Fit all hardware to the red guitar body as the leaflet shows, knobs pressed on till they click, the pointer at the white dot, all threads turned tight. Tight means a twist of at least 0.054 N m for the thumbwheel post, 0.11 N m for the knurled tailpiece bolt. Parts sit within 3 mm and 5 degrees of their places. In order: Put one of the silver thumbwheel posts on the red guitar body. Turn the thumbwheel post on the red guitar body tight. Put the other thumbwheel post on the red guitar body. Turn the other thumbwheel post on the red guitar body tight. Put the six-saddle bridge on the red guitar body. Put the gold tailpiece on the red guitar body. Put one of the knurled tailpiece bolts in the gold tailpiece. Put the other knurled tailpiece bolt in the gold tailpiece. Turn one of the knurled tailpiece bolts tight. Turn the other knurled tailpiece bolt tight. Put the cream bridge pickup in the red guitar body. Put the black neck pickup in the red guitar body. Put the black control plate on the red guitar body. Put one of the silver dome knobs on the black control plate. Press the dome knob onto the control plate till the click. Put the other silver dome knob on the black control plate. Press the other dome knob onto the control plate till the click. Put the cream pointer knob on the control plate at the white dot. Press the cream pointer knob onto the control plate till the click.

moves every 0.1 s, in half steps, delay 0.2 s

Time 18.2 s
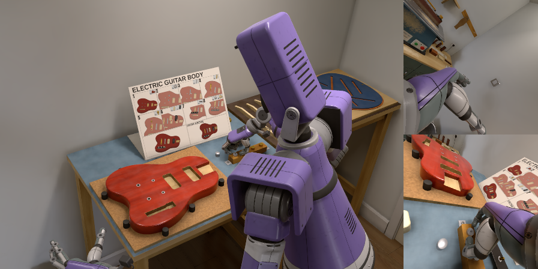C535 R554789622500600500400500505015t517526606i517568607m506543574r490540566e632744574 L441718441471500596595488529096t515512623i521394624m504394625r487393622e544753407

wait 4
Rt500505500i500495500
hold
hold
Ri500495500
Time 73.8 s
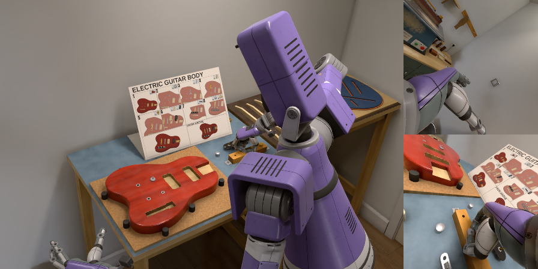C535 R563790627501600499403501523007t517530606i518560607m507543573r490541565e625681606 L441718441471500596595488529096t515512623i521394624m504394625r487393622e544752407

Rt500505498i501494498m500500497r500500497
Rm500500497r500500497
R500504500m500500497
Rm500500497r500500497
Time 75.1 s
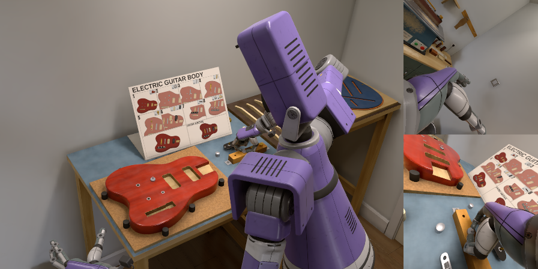C535 R563790627500600500403501523006t518532606i518561607m507544563r490543556e626682605 L441718441471499596595488529096t515512623i521394624m504394625r487393622e544752408

Re510510496
hold
hold
hold
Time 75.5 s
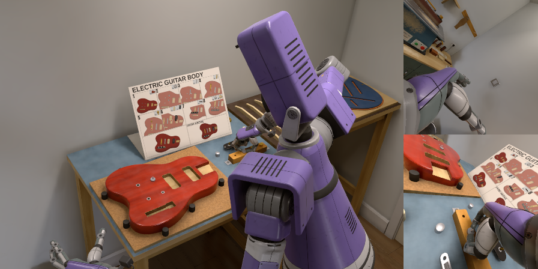C535 R563790627501600500403501523006t518532606i518561607m507544563r490543556e627683605 L441718441471500596595488529096t515512623i521394624m504394625r487393622e544752407

R500504500500500500500e510508496
Re512510497
hold
hold
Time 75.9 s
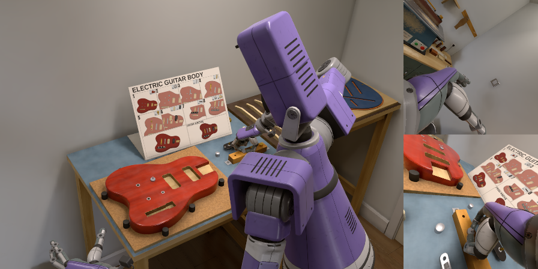C535 R563790627500600500403500523006t518532606i518561607m507544563r490543556e629684605 L441718441471500596595488529096t515512623i521394624m504394625r487393622e544752407

Re510508496
hold
Re514512495
hold
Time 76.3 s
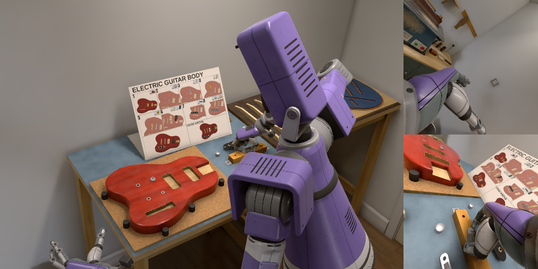C535 R563790627500600500403500523006t518532606i518561607m507544563r490543556e630685604 L441718441471499596595488529096t515512623i521394624m504394625r487393622e544752407

Re516514493
Re516516495
hold
hold
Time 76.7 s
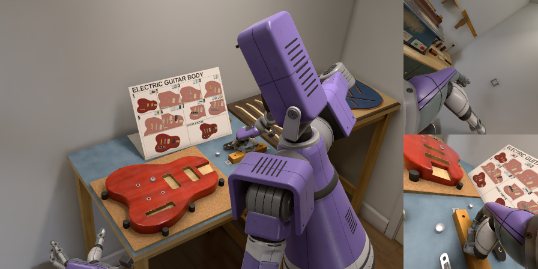C535 R563790628500600500403500523006t518532606i518561607m507544563r490543556e633688603 L441718441471499596595488529096t515512623i521394624m504394625r487393622e544752408

R500482498
R500462498
R500434502
R502414500
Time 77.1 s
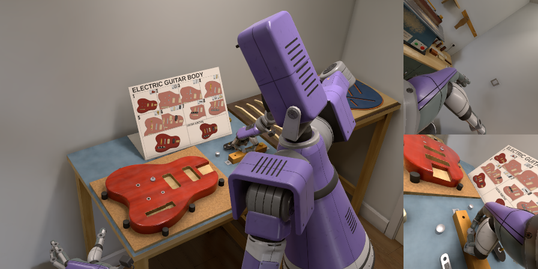C535 R563786627500600500403500523006t517532606i518561608m507544563r490543555e631683603 L441718441471500596595488529096t515512623i521394624m504394625r487393622e544752408

R502404500
R502412500
R502430500
R500444502
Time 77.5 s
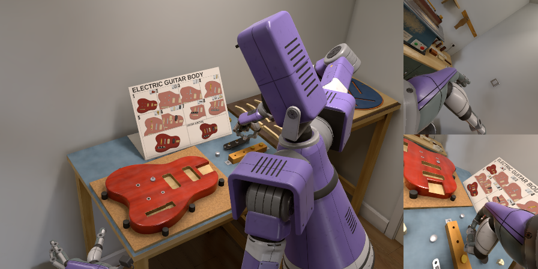C535 R563767627500600500403500523005t517532606i518561608m507544563r490543555e632666600 L441718441471499596595488529096t515512623i521394624m504394625r487393622e544752408

R500466500
R500486500
hold
hold
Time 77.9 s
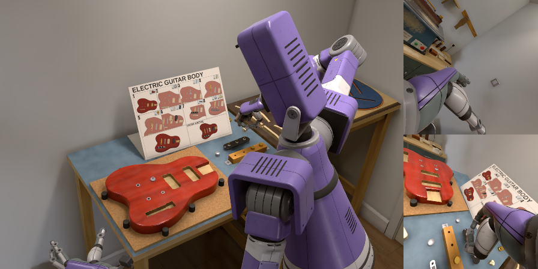C535 R563759627501600500403501523005t517532606i518561608m507544563r490543555e634660598 L441718441471499596595488529096t515512623i521394624m504394625r487393622e544752408

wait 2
R498500500
R496500500
R494498500
R490498500
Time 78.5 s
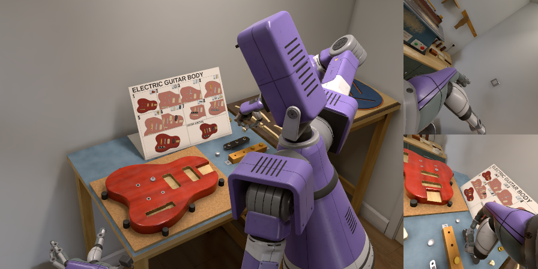C535 R563759627501600500403501523005t517532606i518561608m507544563r490543555e633660598 L441718441471500596595488529096t515512623i521394624m504394625r487393622e544752408

R488498497
R484498497
R480498495
R478496495e474488505
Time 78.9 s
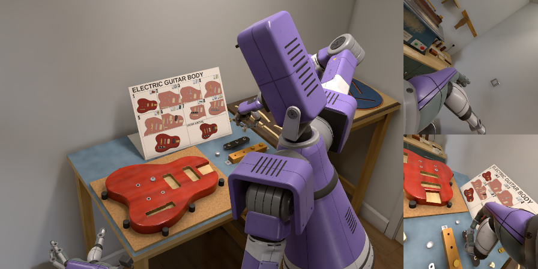C535 R560758627501600500403501523005t517532606i518561608m507544563r490543555e631659599 L441718441471500596595488529096t515512623i521394624m504394625r487393622e544752408

R474496495e470488507
R468494495e466486507
R464492494e462486506
R456492494e452482506
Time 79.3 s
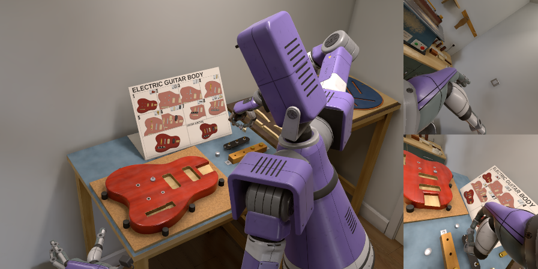C535 R554757626501600500403501523005t517532606i518561608m507544563r490543555e624656600 L441718441471500596595488529096t515512623i521394624m504394625r487393622e544752408

R448488494500502502500e444480504
R448488494500506502500
R452488494500506500500
R456486496500506500500
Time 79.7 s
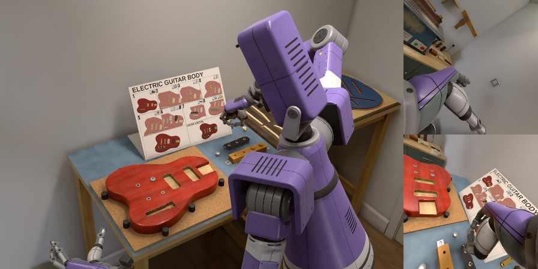C535 R544755625500600500403500525005t517532606i518561608m507544563r490543555e613652601 L441718441471500596595488529096t515512623i521394624m504394625r487393622e544752407

R464490498500508500500
R468492501500508502500
R472492501500508502500
R474490503502510500500
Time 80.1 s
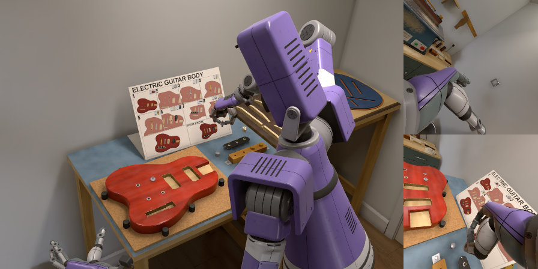C535 R536753624501600499404501529005t517532606i518561608m507544563r490543555e604649600 L441718441471500596595488529096t515512623i521394624m504394625r487393622e544752407

R478492503500510500500e480496497
R480494505500510500500e492502502
R484496505500510500500e496506504
R484496507500512500500e500508504
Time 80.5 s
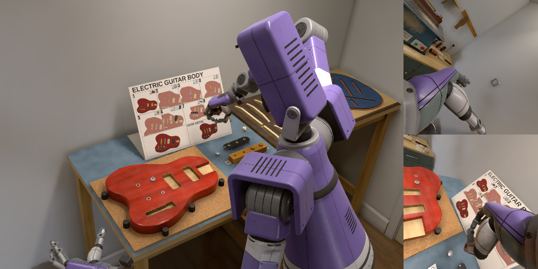C535 R531751625500600500406500535005t517532606i518561608m507544563r490543555e599647600 L441718441471499596595488529096t515512623i521394624m504394625r487393622e544752408

R486496509500512500500e520520511
R489496514500518500500e535534518
R497496518500518500500e510512506
R507500518500514500500e482486493
